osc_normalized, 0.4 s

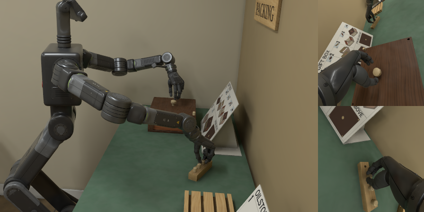R 594 -373 52, 0 -1 -100, 97 23 0, 7, tips 15 35 124, 24 56 125, 6 58 125, -9 40 59, -21 40 54. L 576 198 171, 2 -1 -100, -28 96 -2, 51, tips 15 -14 125, 24 -79 126, 6 -80 126, -10 -41 66, -22 -39 59. Base. Camera 158 -1709 766, 16 93 -32, 99 -16 3

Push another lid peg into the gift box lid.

[-0.030, 0.076, 0.353, 0.000, 0.000, 0.000, 1.00, 0.000, 0.000, 0.000, 0.000, 0.000, 0.000, 0.000, 0.000, 0.000, -0.005, 0.010, -0.013, -0.007, 0.008, -0.019, 0.000, 0.000, 0.000, 0.000, 0.000, 0.000, -0.06, 0.000, 0.000, 0.000, 0.000, 0.000, 0.000, 0.000, 0.000, 0.000, 0.000, 0.000, 0.000, 0.000, 0.000, 0.000, 0.000, 0.000, 0.000]
